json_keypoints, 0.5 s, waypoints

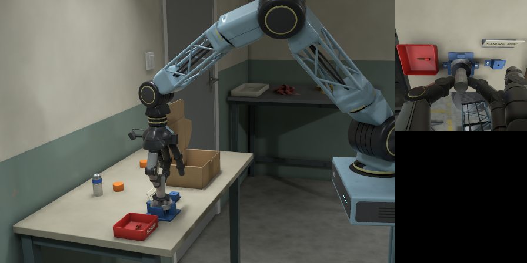R 722 9 123, 0 0 -100, -26 -97 0, 21, tips 0 -23 175, 30 103 173, 0 21 177, -30 96 176. Camera 410 1444 641, 13 -96 -24, -99 -12 -3
{"arm": {"points": [721.7, 10.0, 243.5, 727.3, 29.0, 123.4, 716.7, -10.2, 123.6], "thumb": [0.0, -23.4, 174.5], "index": [30.3, 102.8, 173.5], "middle": [0.0, 20.6, 177.2], "ring": [-30.3, 95.6, 175.7]}}

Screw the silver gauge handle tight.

{"arm": {"points": [722.2, 11.2, 242.3, 734.2, 15.5, 122.3, 710.1, 5.8, 122.3], "thumb": [0.0, -0.2, 164.3], "index": [30.3, 107.9, 170.0], "middle": [0.0, -16.3, 157.7], "ring": [-30.3, 95.3, 175.9]}}
